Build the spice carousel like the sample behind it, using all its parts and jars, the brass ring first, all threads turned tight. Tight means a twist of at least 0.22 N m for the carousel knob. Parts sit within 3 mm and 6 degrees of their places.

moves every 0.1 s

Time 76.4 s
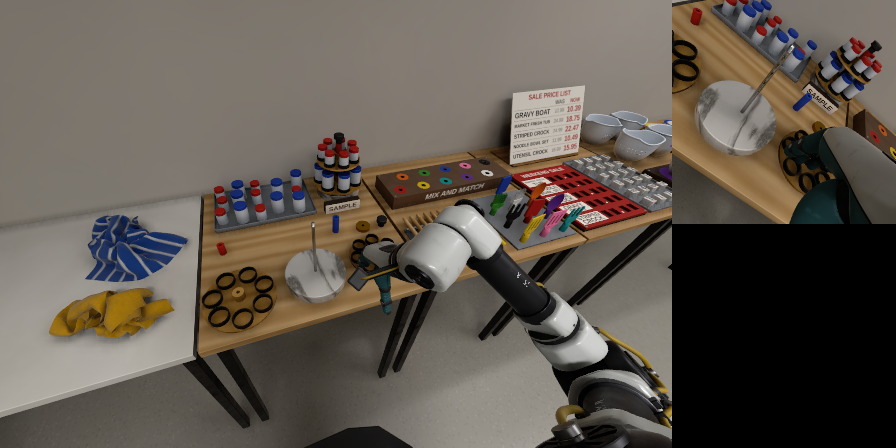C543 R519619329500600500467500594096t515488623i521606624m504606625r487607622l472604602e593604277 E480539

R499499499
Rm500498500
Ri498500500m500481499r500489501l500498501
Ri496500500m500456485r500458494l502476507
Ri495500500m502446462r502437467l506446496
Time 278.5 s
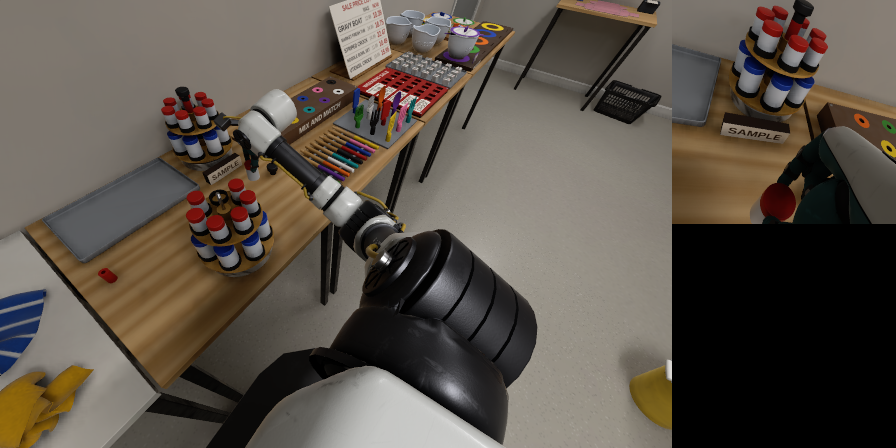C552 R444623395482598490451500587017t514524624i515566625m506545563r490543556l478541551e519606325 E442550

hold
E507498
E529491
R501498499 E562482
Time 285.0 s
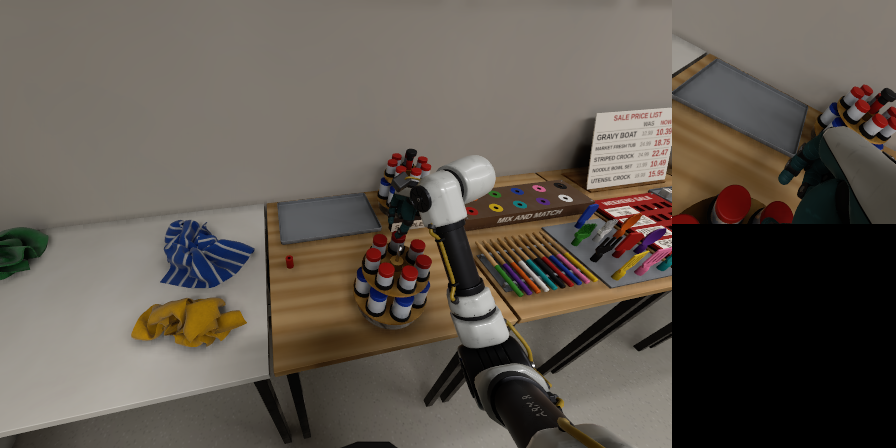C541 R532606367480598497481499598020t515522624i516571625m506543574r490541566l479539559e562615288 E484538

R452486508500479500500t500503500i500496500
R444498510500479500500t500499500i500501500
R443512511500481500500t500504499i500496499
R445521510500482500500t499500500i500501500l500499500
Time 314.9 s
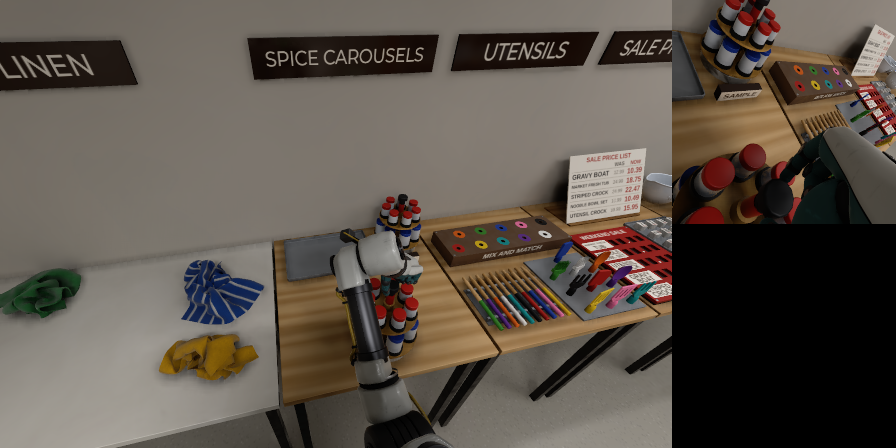C538 R533637357500600499568501573023t516521624i515574625m507544564r491541557l478540552e523631271 E484538

R499498500501440500500m500499507r499500504l500499502
R499498499501442500500m500500506l500500503
R499498499500445500500m500500504l500500504
R499498499500446501500m500500503r500500502
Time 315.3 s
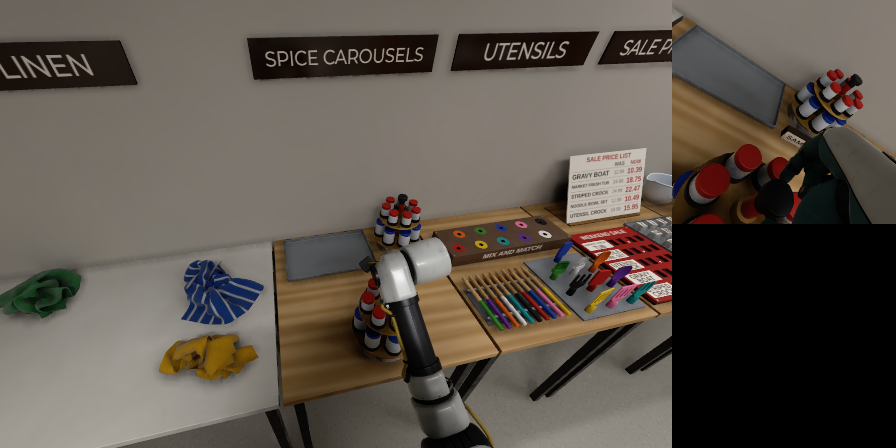C538 R533637357501600500489500599024t516520624i515574625m507543572r490540562l479539557e547633269 E484538

R498498499500446501500r500500502
R499499498500445501500r500500502
R499499499499442501500r500500502
R499498499499440501500t499504500i500496500r500500502
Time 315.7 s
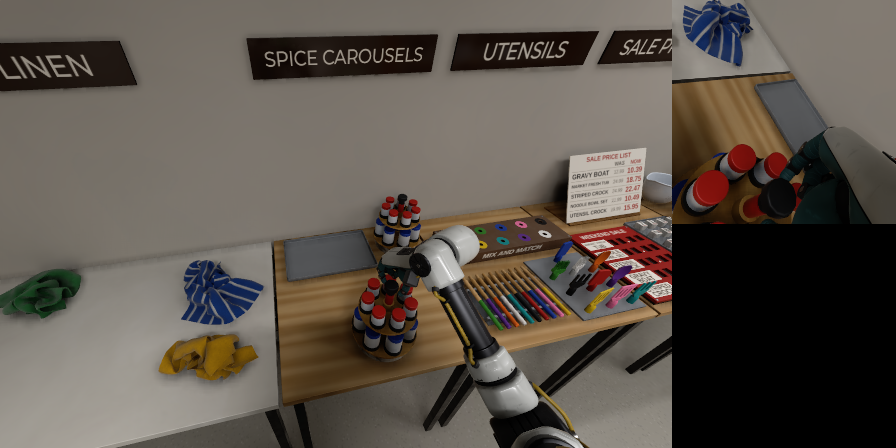C538 R533637357501600500426501567023t516520624i515574625m507543574r490540564l478539559e571624274 E484538

R499497500499438501500
R499497500500440501500t500504500i500501500r500500501
R499497500500459501500t500503500
R499498499500481501500t500503500
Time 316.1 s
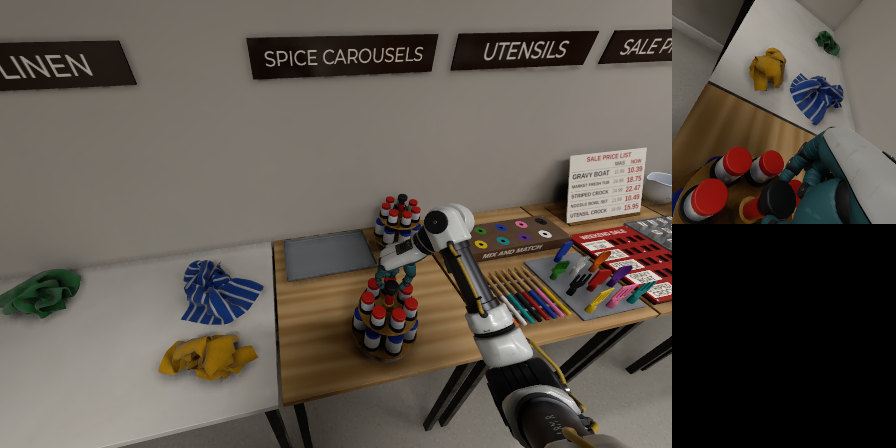C538 R533637357500600501400500501019t515524624i515574625m507543574r490540566l478539559e569616287 E484538

Rt500501500i501497500
Rt500505499i501492499m500500498r500500498l500500499
R499498499t500510498i501488498m500500497r500500497l501500497
Rt501510498m500500497r500500497
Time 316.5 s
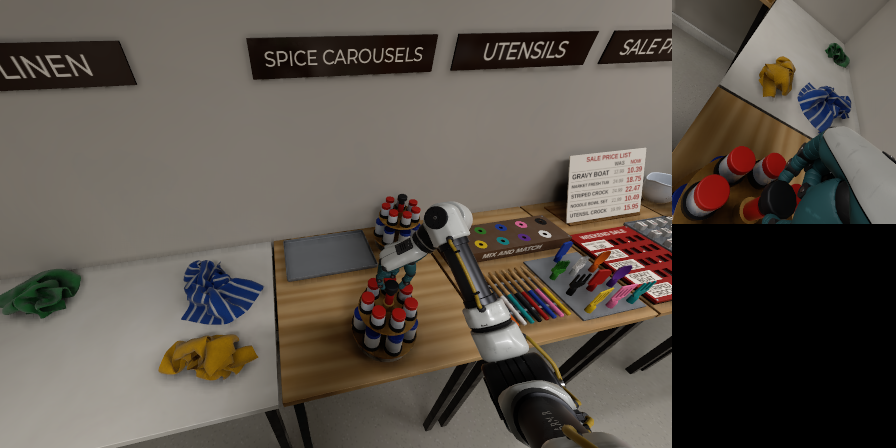C538 R533637357500600500400500497016t515525624i515570625m507543572r490540564l479539558e569616288 E484538

R499499500500513500500t501510498i501490498m500500497r500500497l501501497
R499499500500535500500t501511498i501490498m500500497r500500497
R499499499500553499500m500500497r500500497l500500498
R499499499500562500500m500500497r500500497l500500498
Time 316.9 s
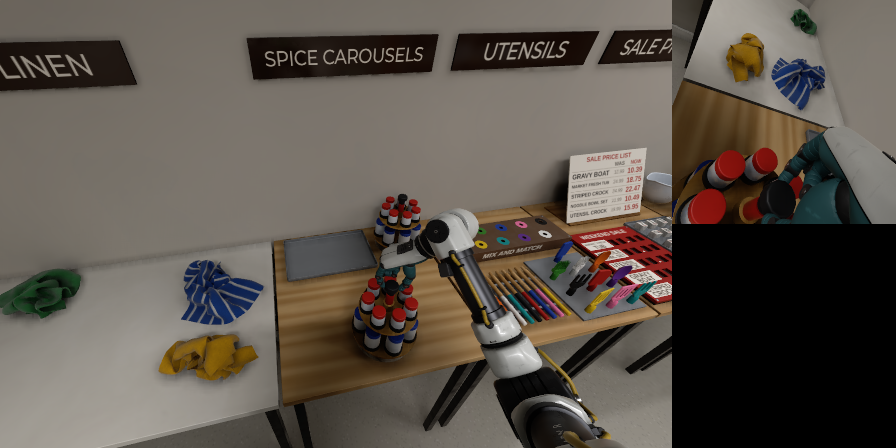C538 R533637357500600500405501533016t515526624i515570625m507543568r490540560l479540555e573619281 E484538

R499499500500562500500
R499499500501559500500m500500497r500501497l500501498
R499499500501557499500
R499499500501555499500
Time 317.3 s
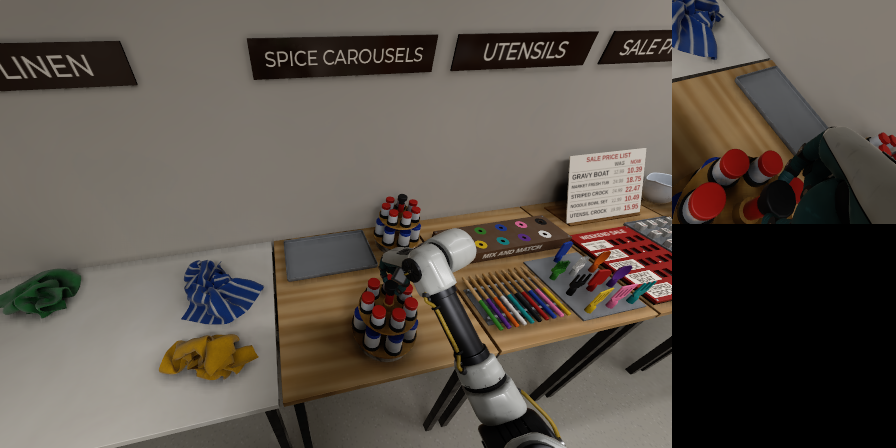C538 R532637357500600500447500585016t515526624i515570625m507543565r490541558l479540552e562629271 E484538

R500499500500555499500m500501498r499501499l500501499
R500499500500555499500
R500499500499556499500
R500499499499558499500m500501499r500502499
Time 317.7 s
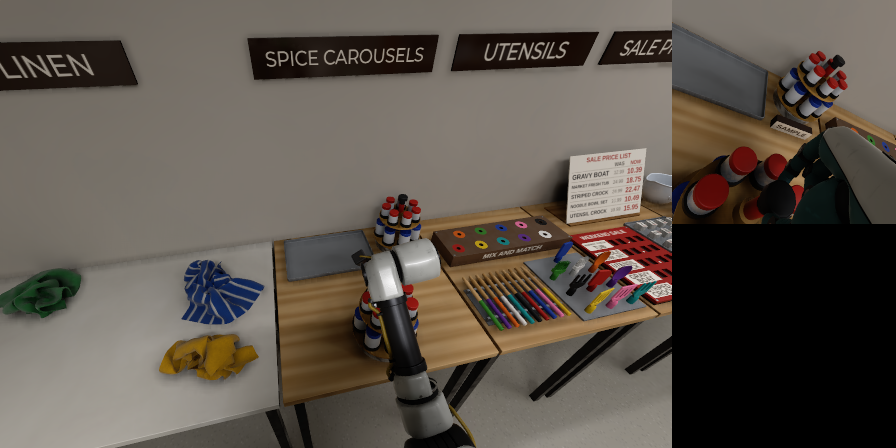C538 R533637357499600500515500599016t515526624i515570625m507544563r490542556l478541551e534633269 E484538

R501499499499561499500
R501499499500562498500
R500499499500563498500
R500499498500549498500t500505499i501495499
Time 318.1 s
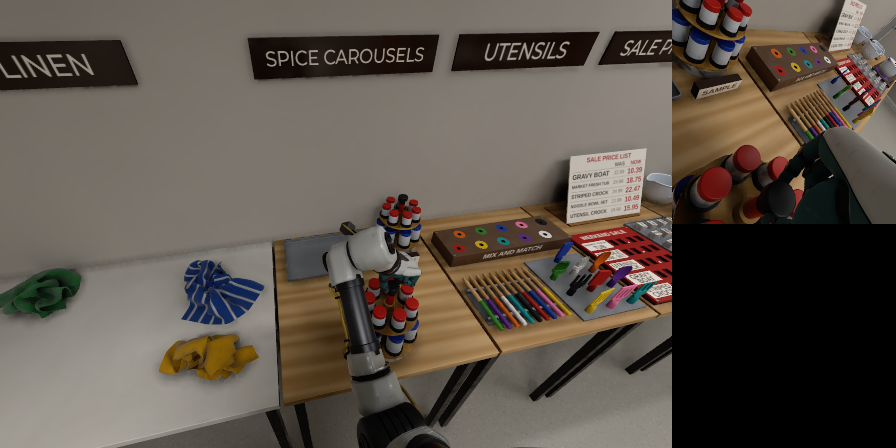C538 R533637358499600500587501550017t516526624i515570625m507545562r490543556l478542551e518628276 E484538

R501498498500527499500t500499500i500501500
R501499498500495500500t500498500i500502500
R500499498500465500500t500497500i500504500
R500499498500445500500i500503500
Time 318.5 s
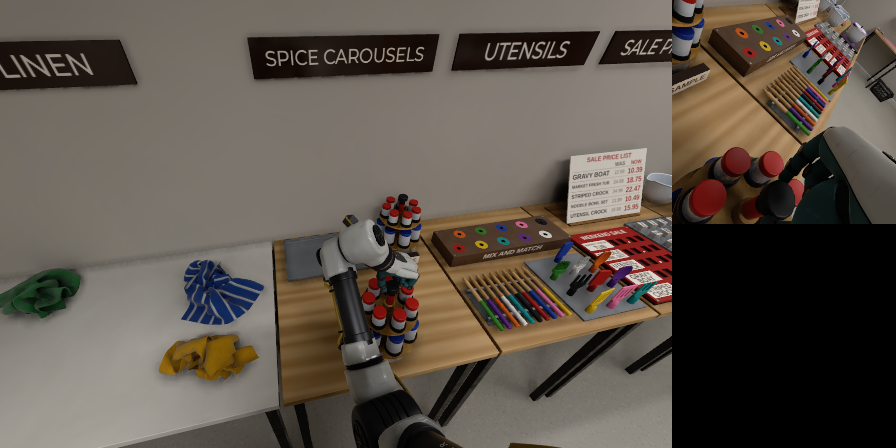C538 R533637357500600499590501544021t516523624i516572625m507545562r490543556l478542551e517627276 E484538

R500498498500437500500i500501500
R500497499501438500500t500497500m500499504r500498502l500499502
R499498500501440500500m500499506r500499503l501497503
R499498500501442500500i499500500m500500506r500498506l501498505
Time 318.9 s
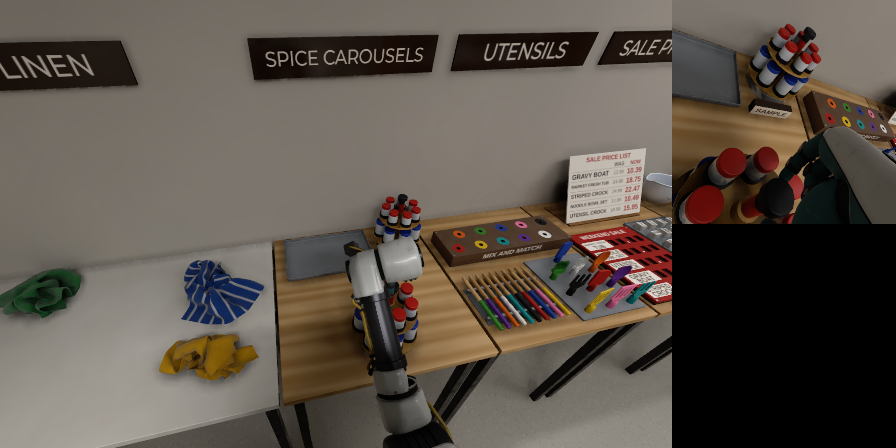C538 R533637357500600500530500595024t516520624i516574625m507544566r490542558l478540553e531633269 E484538

R499498500500444500500t499499500m499500506r500499504
R499498499500446501500i500501500m499500505r500497504l500500502
R498498499500446501500m500499504r500499503l500500502
R498498498500445501500m500500502
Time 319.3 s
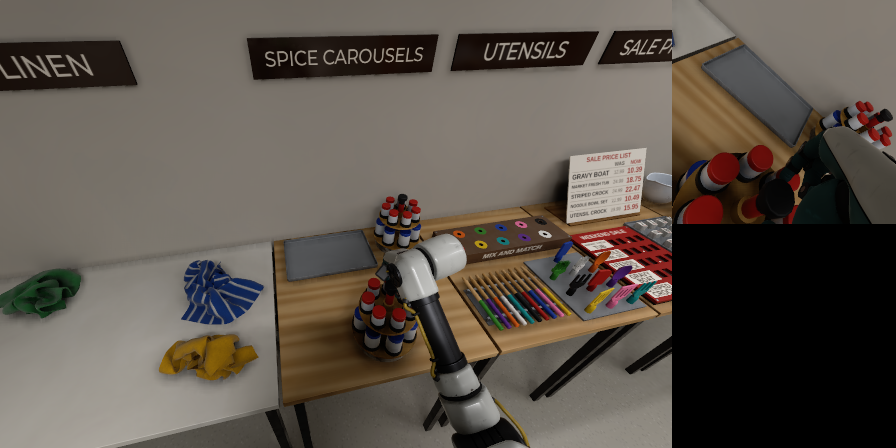C538 R533637357501600500461500592025t515519624i515575625m506544573r490539563l478539557e558630270 E484538

R498497499500442501500m500500501r500500502l500500502
R499498499499440501500t500503500i500499500m500500501r500501502l500500502
R500497500499438501500t500505500i499496500
R500498500499437501500t500505500
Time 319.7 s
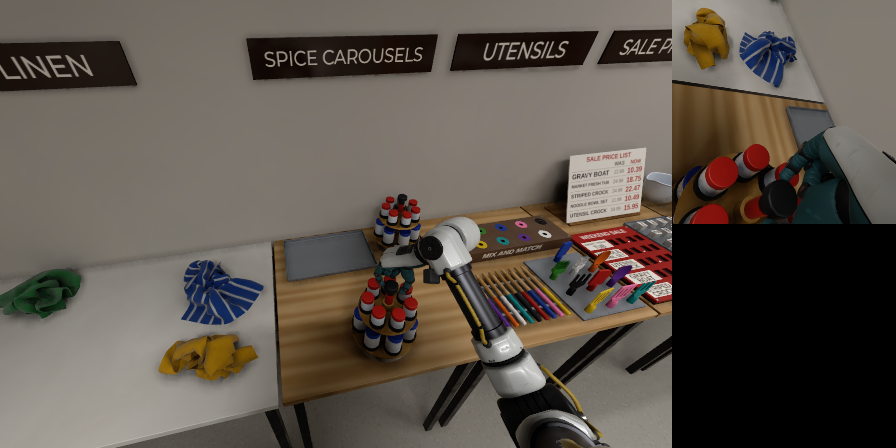C538 R533637357501600500408501539022t515522624i515573625m506543574r490540566l478539559e573620280 E484538

R499497501500453502500t500505500i500496500
R498497500t500504500i501500500l501500500
R499498499500509500500t500502500i501498500
R500498498500537499500t500506498i501494499m500500499r500500499l501500499
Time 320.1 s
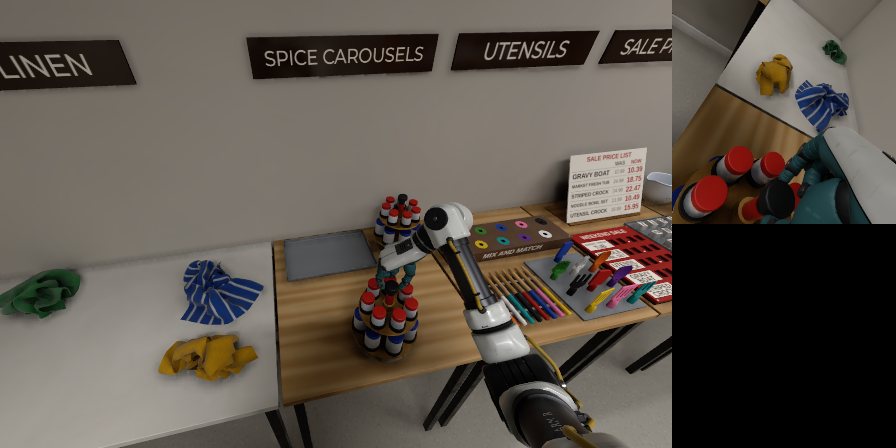C538 R533637357500600500400500503019t516524625i515572625m506543574r490541566l479539559e570616286 E484538

R500499498500556500500t500511497i501490498m500500497r500500497l500500497
R499498498500562500500t502511497i501489497l501500497
R498498499500561500500i501488498m500500497r500500497
R498498500501559500500m500500497r500500497l501501498
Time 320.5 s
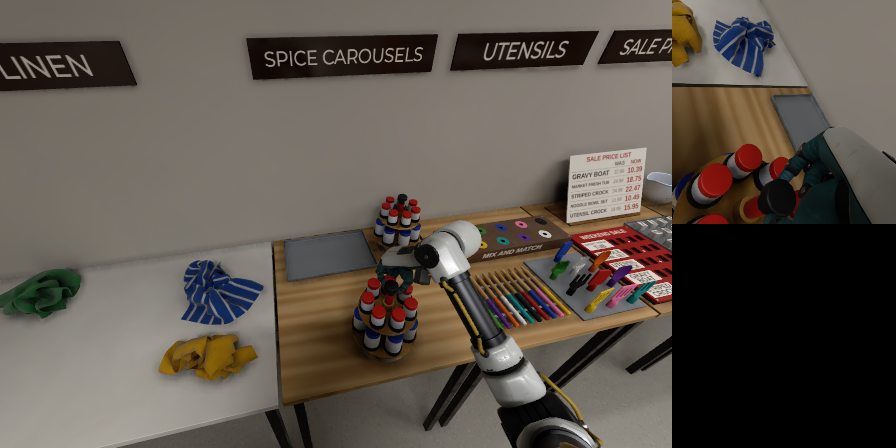C538 R533637357500600499428501570016t514526624i516571625m506544571r490540563l479539557e570624274 E484538

R498498500501557500500m500500497l500500498
R499498499500555499500i501490498m500500497r500500497l500500498
R499498499500554499500t502511498m500500497l500500498
R499498499500555499500m500500497r500501497l500501498
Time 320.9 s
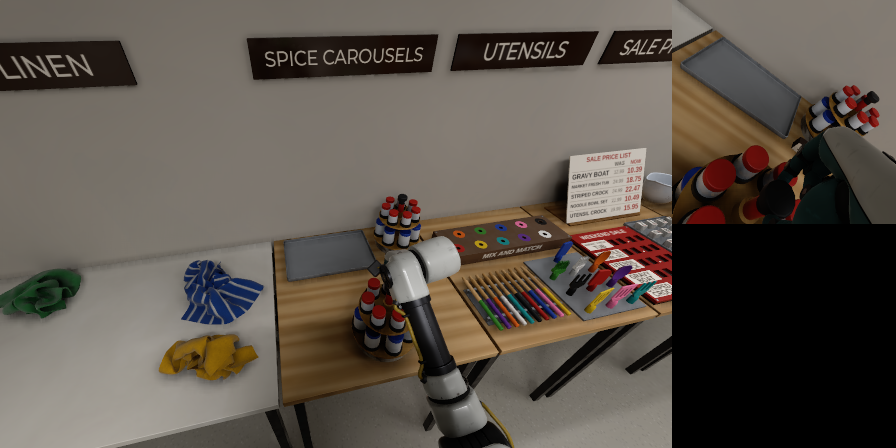C538 R533637357499600500491500600017t515525624i516570625m506544567r490540559l479540554e546633268 E484538

R499498499500557499500
R499498499499560499500m500501497r499501498l500501498
R499498499499562499500
R499498499499563499500
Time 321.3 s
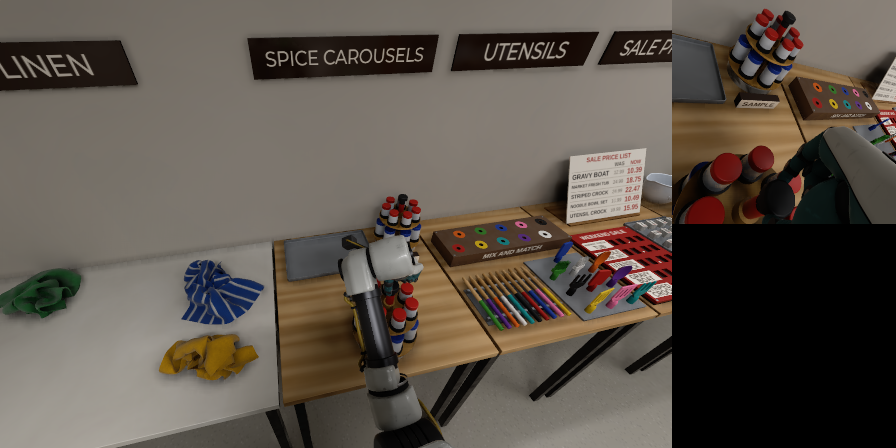C538 R533637357499600500554501584017t515525624i516570625m506544564r490541557l479541552e523631271 E484538

R499498499499563499500t502510498i500491498r500501499l500501499
R499498499500545499500t501504499i500496499l500501500
R499498499500523499500t500499500i500501500r500500501l500500501
Rt500497500i501503500r500499501l500499501
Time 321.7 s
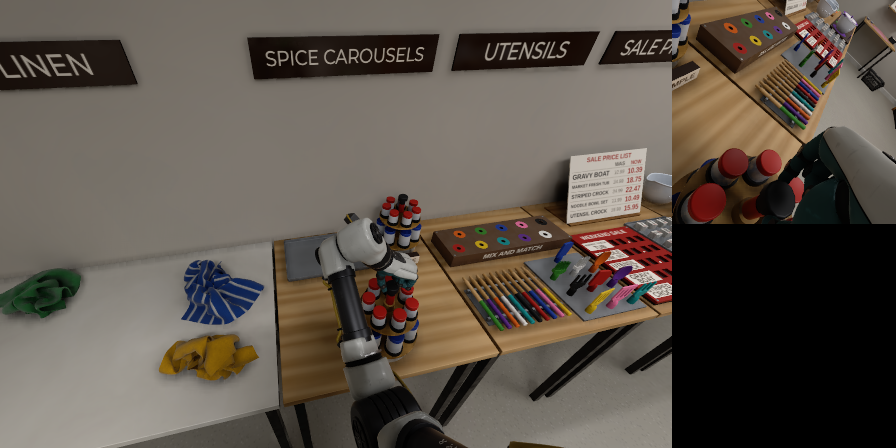C538 R533637357500600500595500530018t515524624i515570625m506545563r490542556l478542551e517625279 E484538

R500498498500501500500t500496500i500504500
Ri500503500
Rm500499503r500500502l501500501
Rm500500506r500498503l501499504
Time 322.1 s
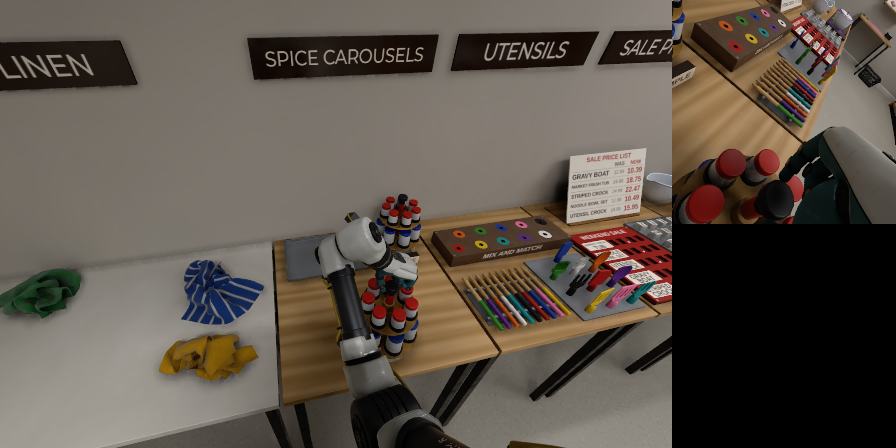C538 R533637357500600500596500528024t514520624i516574625m506545563r490541557l478541552e516625280 E484538

R499498499500492500500i499500500m500500506r500499505l500499503
R498498499500471500500m500500506r500500504l501498503
R499499499500450500500m500499505r500500502l501499503
R499499498500438500500r500500502
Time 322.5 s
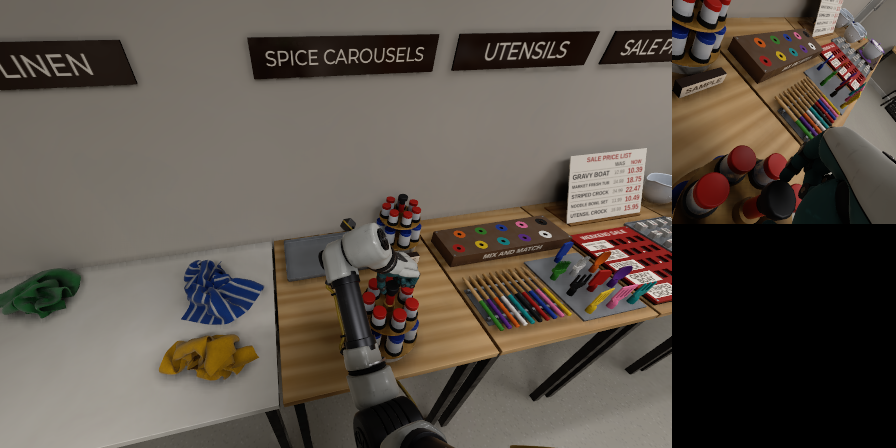C538 R533637357500600499588501548024t514520624i515574625m506544571r490540563l479539556e518628274 E484538

R500498498501437500500m500500502r500500502l500500502
R500497499501440500500r500500502
R500498500501442500500r500500502l500500501
R499498500500444500500m500500501l500500501
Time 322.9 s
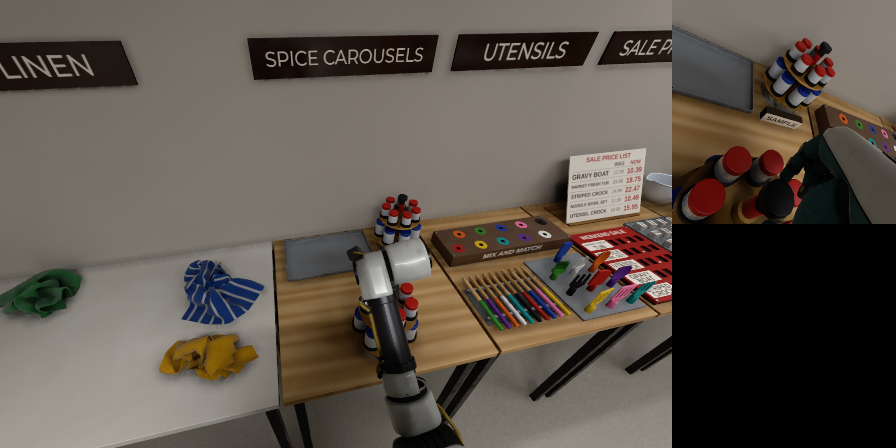C538 R533637358500600500527500596024t514520624i515574625m506543574r490540565l479539559e535633269 E484538

R498498499500445500500
R498498498500446501500
R499499498500446501500
R499498499499444501500
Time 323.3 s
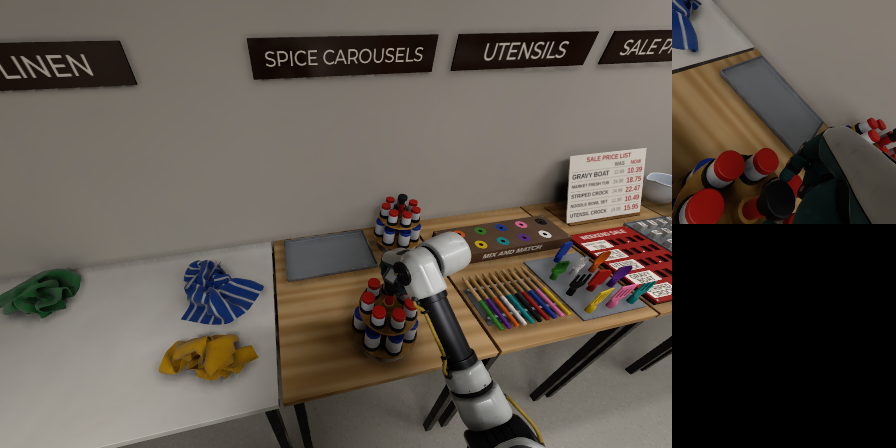C538 R533637357501600501449500586024t515520624i515574625m506543574r490540566l479539559e563628271 E484538

R499498499499441501500
R500498500499438501500t500505500i500495500
R500498500499437501500
R499497500500448501500t500505500i500495500
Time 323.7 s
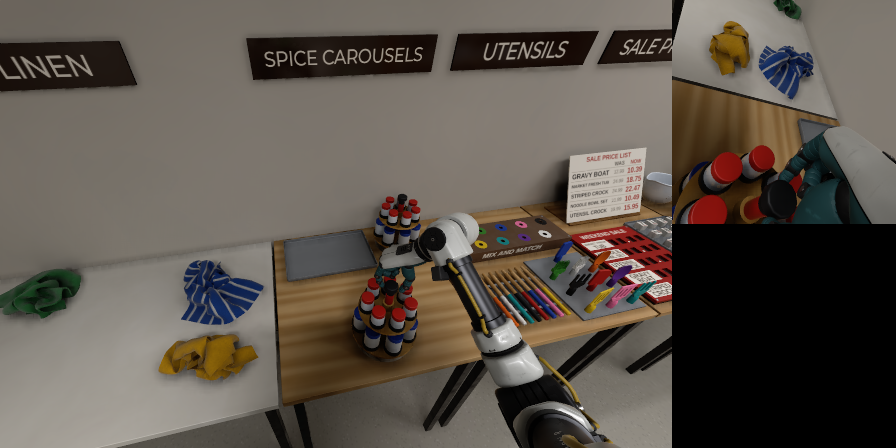C538 R533637357501600500403501525019t515523624i515572626m506543574r490540566l479539559e572618283 E484538

R498497500500469501500t500504500i500499500
R499498499500499501500t500503499i500497499
R500499499500530500500t499508498i501493498m500500498r500501498l500501499
R500499499500552500500t500512497i502489497m500500497r500500497l501500497
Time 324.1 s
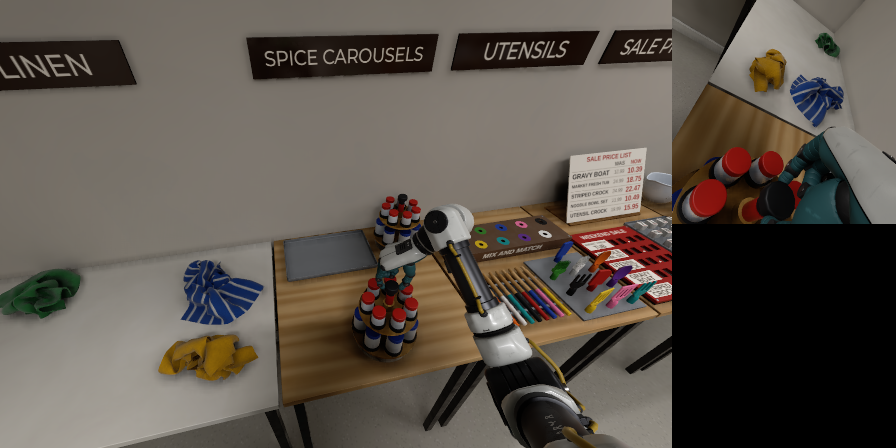C538 R533637357500600500401500512018t515524624i515569625m506543574r490540566l478539559e571617285 E484538

R500499499500562500500t501510498i501490498m500500497r500500497l501501497
R499498499500561500500t503510498i501489498m500500497r500500497
R499498499500559500500m500500497r500500497l501501498
R499498499500556500500m500500497r500500497l500500498
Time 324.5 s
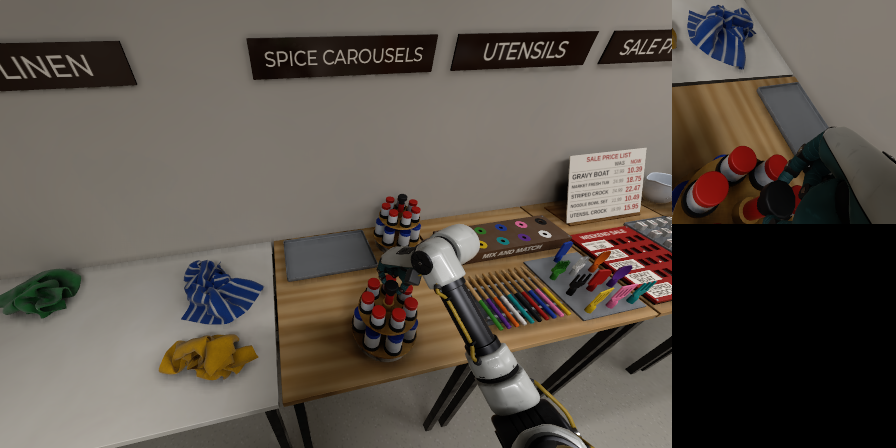C538 R532637357500600500438500578017t515525624i516569625m507543570r490540562l479540556e568626272 E484538

R499498499500555499500m500500497r500500497l500500498
R499499499500554499500
R499499499500555499500m500500497r500501497l500501498
R499499499499556499500
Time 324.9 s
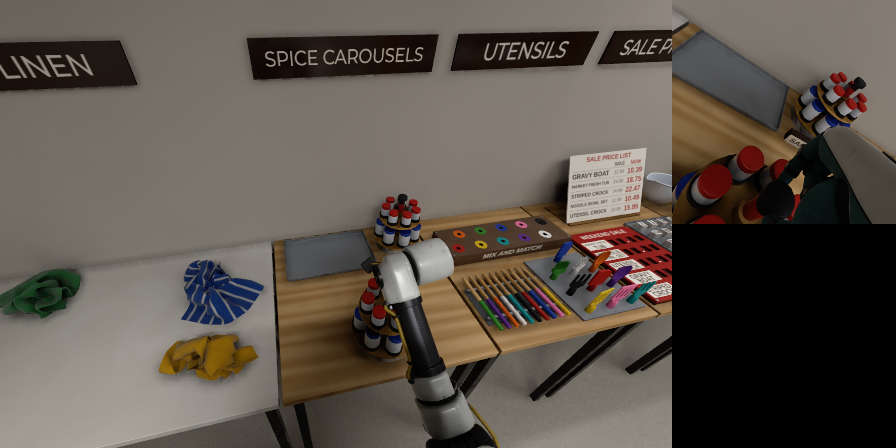C538 R533637358499600501504499600017t515524624i516569625m507543566r490540558l479540553e541634268 E484538

R499499499499558499500m500500497l500501498
R499499499499561499500
R498499499499563499500m500501498r499501499l500501499
R498498499499563499500
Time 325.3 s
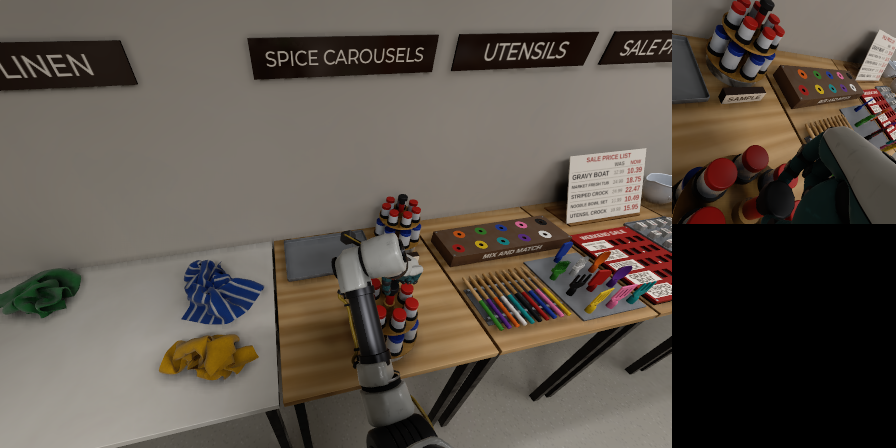C538 R533637358499600500573500569017t516524624i516569625m507544563r490541557l478541551e521630272 E484538

R498498499499552499500t501505499i500495499
R499498499499529499500t501500500i500499500m500499501r501499501l500499500
R499498499500499500500t500498500i500502500
R499498498500468500500t501496500i501504500
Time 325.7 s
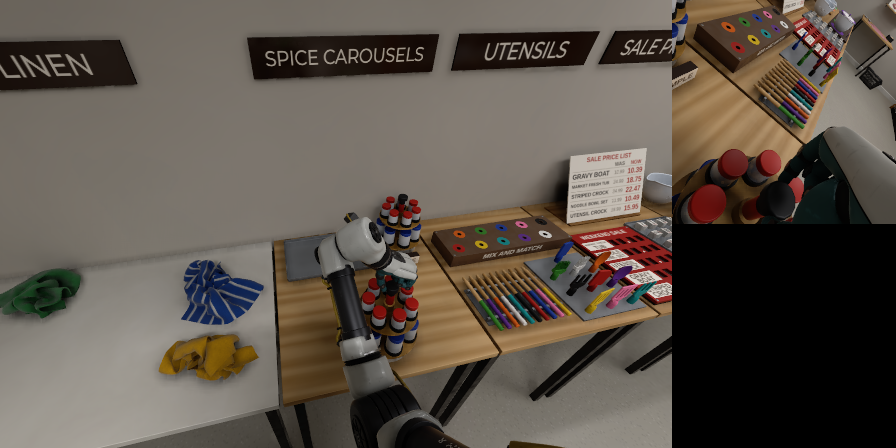C538 R533637357500600500595500532019t515523624i515570625m507543563r491541557l478541551e516625279 E484538

R499499498500447500500i500503500
R500499498500438500500
R500498499501437500500t500499500m500500505r499500503l500500501
R500498499501439500500t499499500i500501500m500500506r499499504l501499505
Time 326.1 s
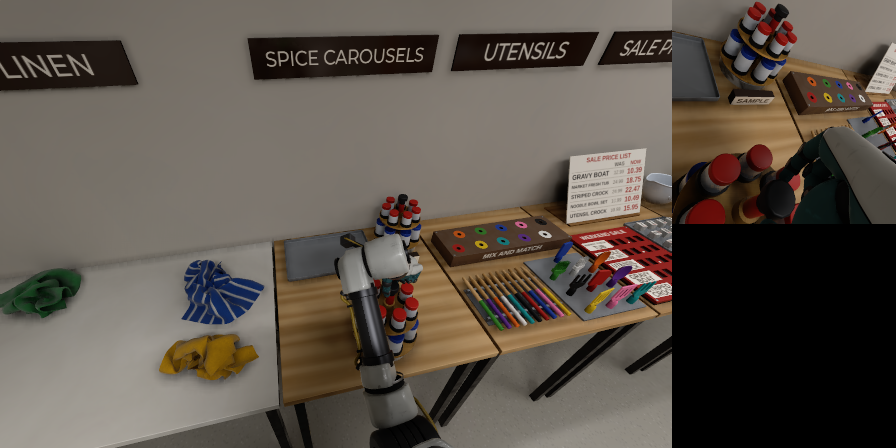C538 R533637358500600499550500587023t516520624i515573625m507543565r491540558l478541551e526632270 E484538

R499498499501442500500m500500506r500500507l501499504
R499498499500445500500m500500506r500500505
R499498499500446500500l500500502
R499498499500446501500r500500502
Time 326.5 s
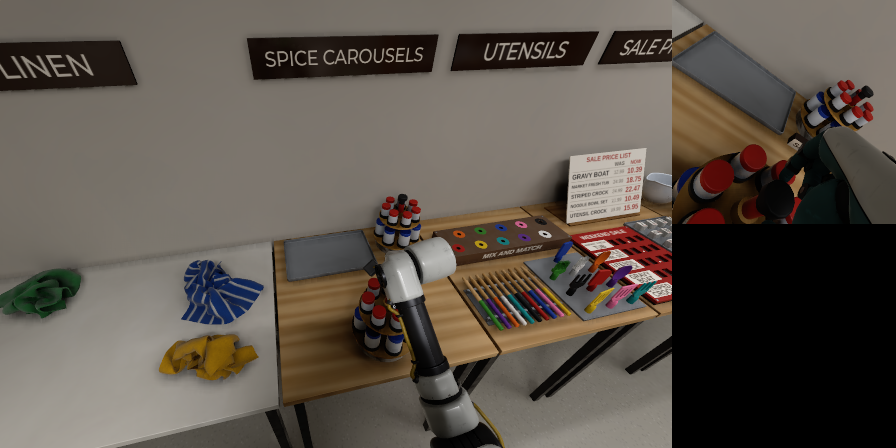C538 R533637358501600500488500599024t515519624i515574625m507543572r490540564l479540556e550632269 E484538

R499498499499445501500l500500502
R499498499499443501500l500500502
R499498499499440501500t500501500i500499500l501499502
R499498500499438501500t500505500i500495500
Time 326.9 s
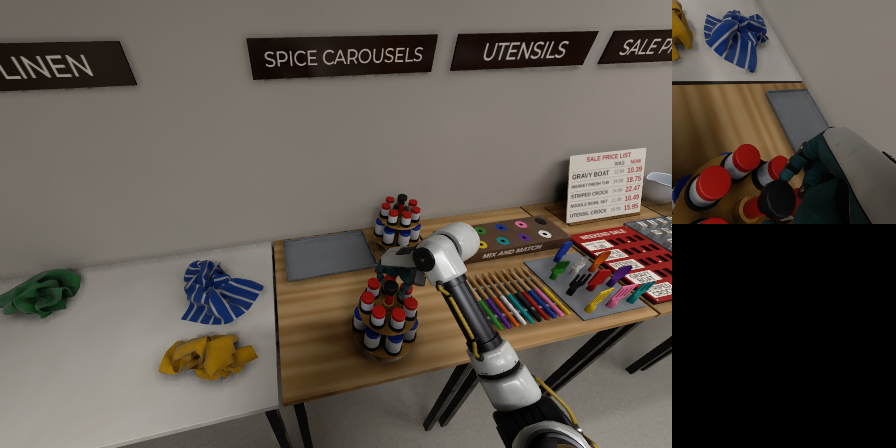C538 R532637357501600500419501558024t515519624i515574625m507543574r490540566l479539559e572622276 E484538

R499498500499437501500l500500501
R499497500500451502500t500504500i500495500
R498497499500473502500t500504500i499500500
Rt500503499i500497499
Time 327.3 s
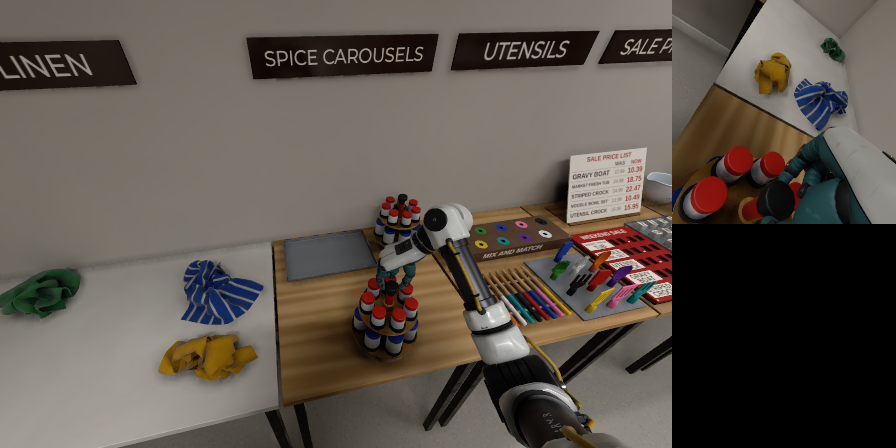C538 R533637357500600500400500499019t516523624i515570626m507543574r490540566l478539560e569616287 E484538

Rt500507498i501492498m500500498r500500498l500500498
Rt500511497i502488497m500500497r500500497l501500497
R499499499500505499500m500500497r500500497
R499499500500525499500m500500497r500500497l501501497
